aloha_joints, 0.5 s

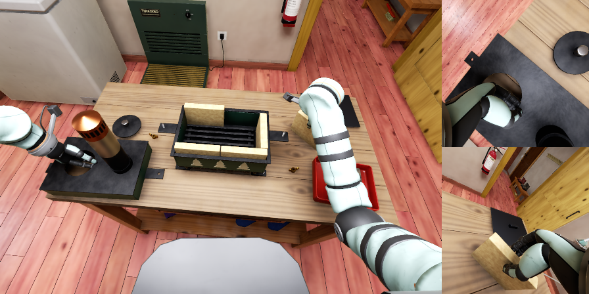R joints 28 13 -4 100 28 -127 100, 519 -294 86, 0 0 -100, 62 -78 0, 16, tips 13 24 104, 20 52 105, 5 52 105. L joints 62 87 -91 96 132 -57 105, 398 367 60, -9 -83 -55, -4 -55 84, 0, tips 14 -41 99, 21 -51 107, 7 -50 108. Torso joints 267. Base. Camera 118 1 599, 52 -1 -85, -1 -100 0
[1.076, 1.513, -1.592, 1.671, 2.311, -0.993, 1.835, 0.00, 0.014, -0.041, 0.099, 0.021, -0.051, 0.107, 0.007, -0.050, 0.108, 0.496, 0.233, -0.075, 1.751, 0.487, -2.219, 1.746, 0.19, 0.013, 0.024, 0.104, 0.020, 0.052, 0.105, 0.005, 0.052, 0.105, 0.267, 0.000, 0.000, 0.000]

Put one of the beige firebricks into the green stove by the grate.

[1.078, 1.518, -1.592, 1.676, 2.310, -0.993, 1.837, 0.01, 0.015, -0.046, 0.098, 0.019, -0.040, 0.103, 0.005, -0.041, 0.104, 0.510, 0.214, -0.048, 1.777, 0.496, -2.269, 1.737, 0.01, 0.015, 0.042, 0.098, 0.018, 0.042, 0.102, 0.004, 0.043, 0.101, 0.267, 0.000, 0.000, 0.000]
